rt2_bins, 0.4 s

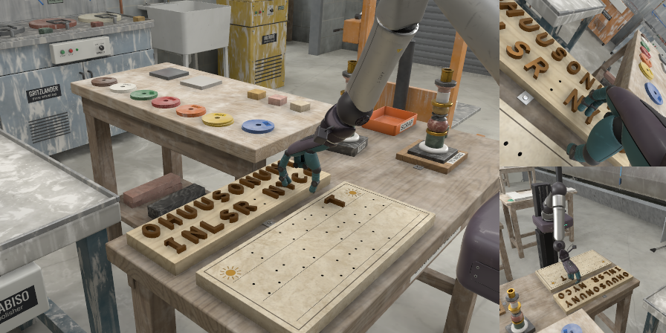R 622 -87 68, -1 0 -100, 97 23 -1, 54, tips 15 12 124, 24 81 125, 6 81 125, -10 41 64, -21 38 59. Base. Camera -52 713 601, 66 -62 -43, -68 -73 1

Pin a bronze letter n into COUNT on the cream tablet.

0 156 143 123 128 128 140 110 128 128 128 128 128 128 128 128 128 128 128 129 128 128 128 128 128 128
